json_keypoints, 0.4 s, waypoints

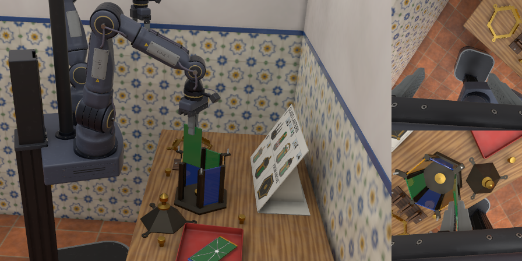R 368 -340 312, 0 0 -100, -78 -62 0, 3. L 341 349 472, 0 0 -100, 22 -98 0, 110. Camera -126 -1804 1040, 30 86 -43, 95 -31 4
{"right": {"points": [368.2, -340.1, 431.5, 377.2, -332.7, 311.5, 358.8, -347.3, 311.5]}, "left": {"points": [341.8, 349.3, 591.5, 355.5, 285.6, 471.6, 327.4, 412.5, 471.5]}}

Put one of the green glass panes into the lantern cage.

{"right": {"points": [367.3, -339.2, 420.8, 374.9, -332.9, 300.8, 359.2, -345.4, 300.8]}, "left": {"points": [341.9, 349.4, 591.5, 355.6, 285.7, 471.6, 327.5, 412.7, 471.4]}}
